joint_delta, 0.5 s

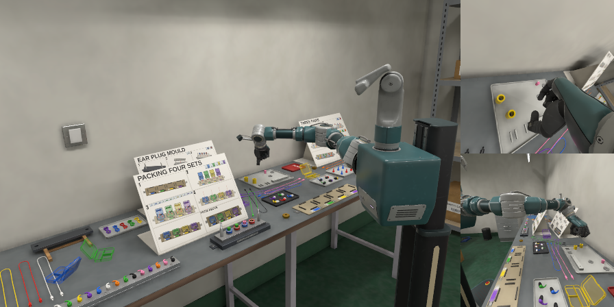R joints 114 89 -114 70 53 -85 85, 374 -739 106, 0 -1 -100, -21 -98 1, 14, tips 18 26 107, 17 67 107, 7 44 74, -10 40 66, -21 39 60. Torso joints 605. Base. Camera 542 991 668, -1 -96 -27, -100 2 -5

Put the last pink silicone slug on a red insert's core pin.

R513422432353570558476501t500499500i500501500m500500500r500500499l500500500 B500500500
